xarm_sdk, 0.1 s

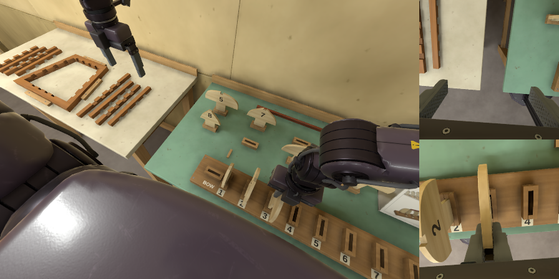R 324 -90 148, 0 0 -100, -1 -100 0, 9. L 407 484 331, 0 0 -100, 0 -100 0, 110. Base. Head 28 57. Camera 116 35 646, 47 25 -84, 47 -88 0
right.set_servo_cartesian([323.5, -90.0, 147.9, 179.8, 0.0, -0.5])
right.set_gripper_position(68)
left.set_servo_cartesian([406.7, 484.4, 331.0, 179.9, 0.1, 0.0])
left.set_gripper_position(850)
base.move(0.0, 0.0, 0.0)
head.move(28.2, 57.4)

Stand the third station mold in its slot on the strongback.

right.set_servo_cartesian([323.3, -90.8, 146.0, 179.8, -0.2, -0.3])
right.set_gripper_position(0)
left.set_servo_cartesian([406.7, 484.5, 330.9, 179.9, 0.1, 0.0])
base.move(0.0, -0.1, 0.0)
